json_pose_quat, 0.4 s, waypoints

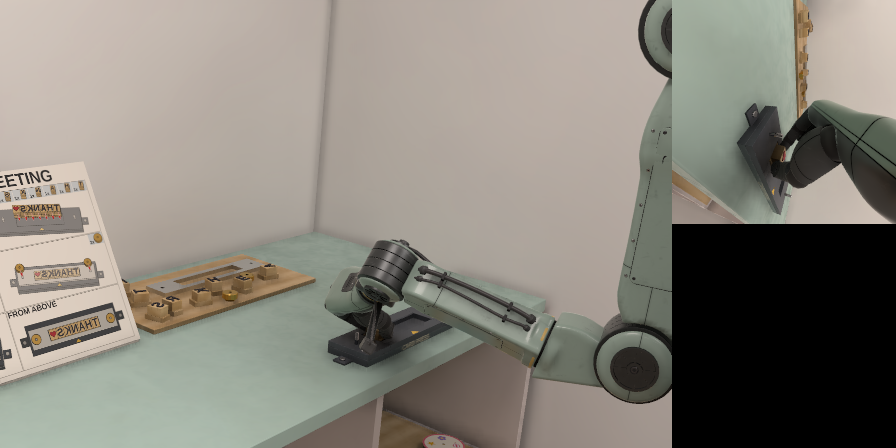R 527 -54 37, 3 -76 -64, 100 4 0, 10, tips 20 35 148, 21 76 149, 8 54 76, -14 52 67. Base. Camera -300 1103 585, 60 -75 -26, -76 -64 8
{"arm": {"position": [0.527, -0.054, 0.037], "rotation": [0.302, 0.629, 0.653, -0.294], "gripper": 0.010, "thumb": [0.020, 0.035, 0.148], "index": [0.021, 0.076, 0.149], "middle": [0.008, 0.054, 0.076], "ring": [-0.014, 0.052, 0.067]}, "base": [0.000, 0.000, 0.000]}

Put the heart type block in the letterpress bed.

{"arm": {"position": [0.527, -0.051, 0.036], "rotation": [0.301, 0.628, 0.654, -0.294], "gripper": 0.000, "thumb": [0.022, 0.053, 0.143], "index": [0.023, 0.058, 0.144]}, "base": [-0.001, 0.000, 0.000]}
